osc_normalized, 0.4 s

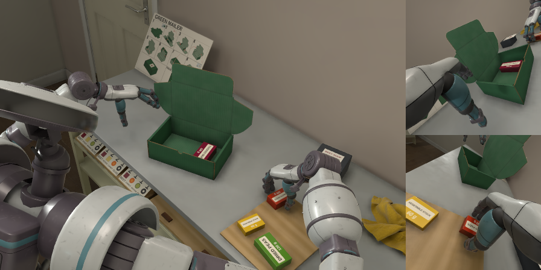R 682 -391 35, -1 0 -100, 50 87 0, 73, tips 21 11 153, 30 105 155, 6 105 155. L 750 205 139, 30 -27 -91, -69 60 -41, 119, tips 21 14 152, 29 -128 154, 6 -130 154. Base. Camera -271 -556 1059, 70 34 -63, 45 -89 2

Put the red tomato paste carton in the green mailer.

[0.003, -0.001, -0.003, 0.000, 0.000, 0.000, -0.08, -0.001, 0.040, 0.000, 0.000, -0.032, 0.000, 0.000, -0.027, 0.000, 0.000, 0.000, 0.000, 0.000, 0.000, 0.000, -1.00, 0.000, 0.000, 0.000, 0.000, 0.000, 0.000, 0.000, 0.000, 0.000, 0.000, 0.000, 0.000]
